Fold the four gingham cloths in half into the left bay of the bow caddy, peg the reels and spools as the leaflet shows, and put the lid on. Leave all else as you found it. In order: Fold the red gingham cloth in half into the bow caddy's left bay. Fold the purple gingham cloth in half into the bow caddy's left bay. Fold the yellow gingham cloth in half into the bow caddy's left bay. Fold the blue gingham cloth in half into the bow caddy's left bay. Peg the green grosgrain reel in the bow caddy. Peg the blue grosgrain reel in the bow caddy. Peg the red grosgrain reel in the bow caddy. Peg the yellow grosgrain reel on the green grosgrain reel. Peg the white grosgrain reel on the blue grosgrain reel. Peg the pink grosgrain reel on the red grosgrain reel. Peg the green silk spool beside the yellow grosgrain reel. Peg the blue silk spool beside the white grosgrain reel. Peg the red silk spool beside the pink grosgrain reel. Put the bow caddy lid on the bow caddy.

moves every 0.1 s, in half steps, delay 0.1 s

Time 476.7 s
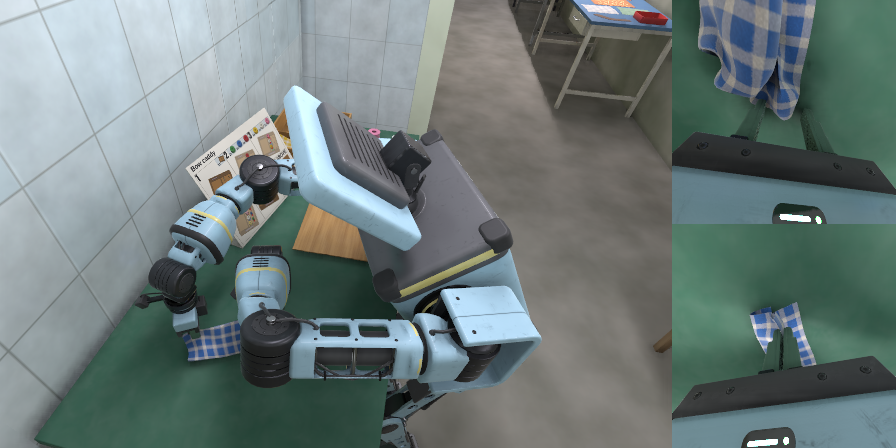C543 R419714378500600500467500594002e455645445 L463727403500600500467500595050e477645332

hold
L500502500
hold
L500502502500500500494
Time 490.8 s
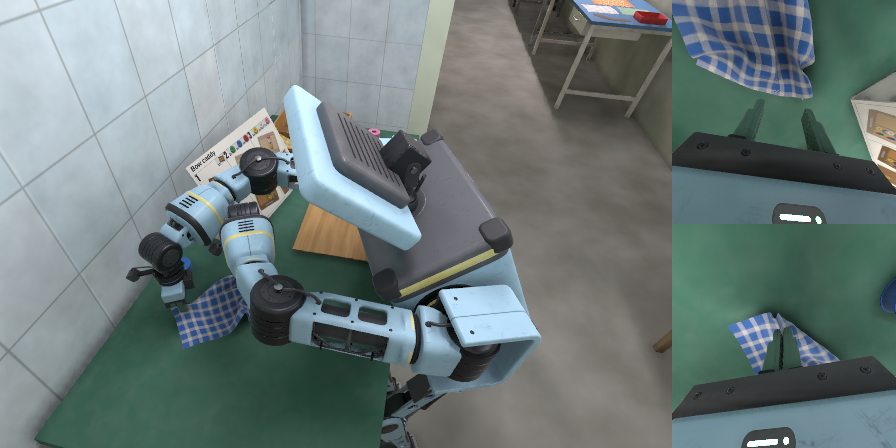C543 R404717398500600500467500594002e453648455 L446710427497600509467490594053e478646351

R491500496 L495498481e497530504
L498498491496500499500e498546498
Le500552500
L498500500e504552503
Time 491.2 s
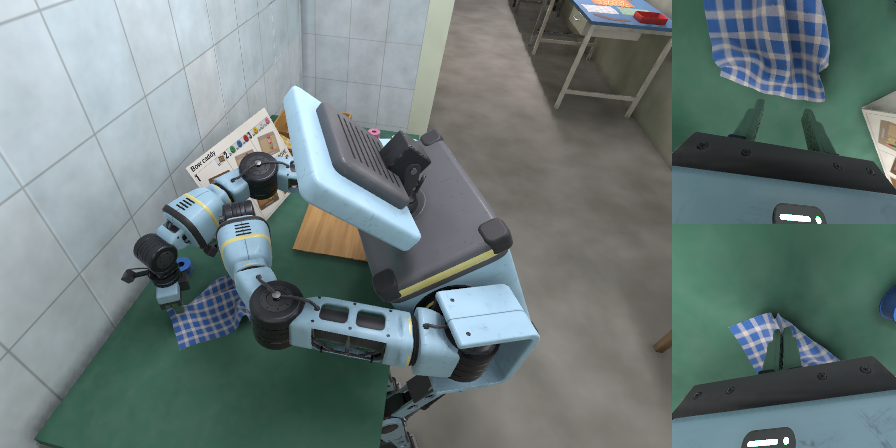C543 R403717397500600500467500594002e454648454 L446710424499600503468497595053e478655351

Le505554507
L500502500e506550511
L500502498500498500503e508548512
R496500499 L499500494498498500500e508536510
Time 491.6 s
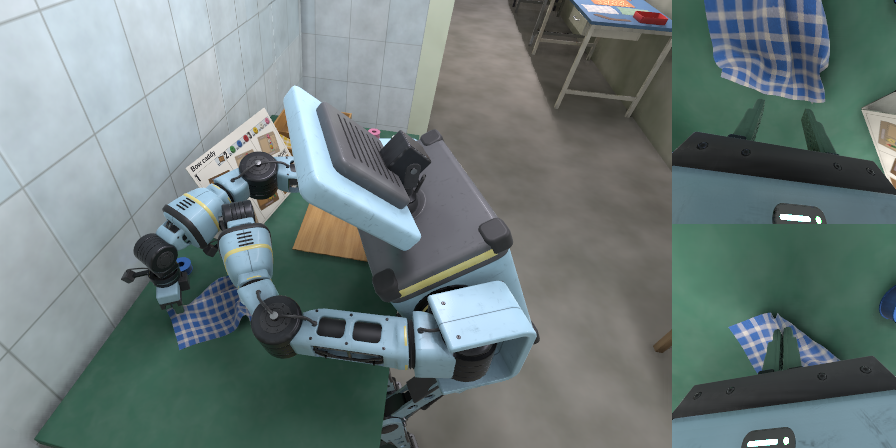C543 R403717397500600500467500594002e454648454 L445710424499600503468497595054e479666353

R494502497 L498500487494500499500e504518509
R494500497 L498500489494500499500e501506506
L499500496
hold
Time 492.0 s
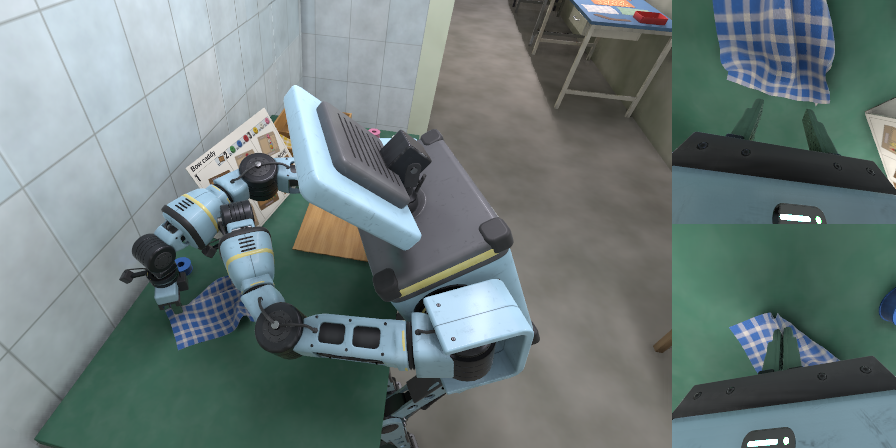C543 R402717397500600500467500594002e454649452 L445710422500600500467500594056e480669354

L500498500
L500500500500500500497
R500500500496500499500 L498504500
R500500500490500498500 L498510500500498500500e498494500
